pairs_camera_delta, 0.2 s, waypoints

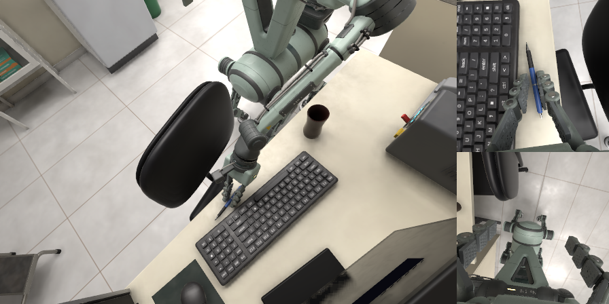R -138 -386 571, 14 42 90, -70 -60 39, 116. L 7 139 697, -20 73 66, -77 -53 36, 16. Camera 707, -14 -41 -90

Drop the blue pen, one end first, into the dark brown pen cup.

R: position x=+0 y=+0 z=+0 | L: position x=+0 y=+0 z=+3 rotation rx=+0.3 ry=+0.0 rz=+0.0 grip=-16
